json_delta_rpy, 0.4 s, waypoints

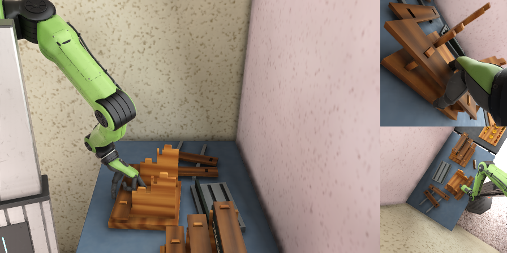R -37 -374 43, -32 14 -94, -38 -93 -1, 78, tips 15 1 124, 23 96 125, 6 92 125, -10 40 68. Base. Camera -1011 -169 800, 82 -37 -44, -39 -92 4

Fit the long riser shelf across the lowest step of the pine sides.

{"arm": {"position": {"x": -0.5, "y": 1.1, "z": 6.5}, "rotation": {"roll": -0.2, "pitch": -0.6, "yaw": 0.0}, "grip": 0.78, "thumb": {"thumb_x": 0.1, "thumb_y": 0.8, "thumb_z": 0.1}, "index": {"index_x": 0.0, "index_y": -5.9, "index_z": 1.0}, "middle": {"middle_x": -0.1, "middle_y": -0.5, "middle_z": 0.2}, "ring": {"ring_x": 0.0, "ring_y": 0.4, "ring_z": -0.5}}, "base": {"forward": 0.1, "left": 0.0, "turn_left": 0.0}}
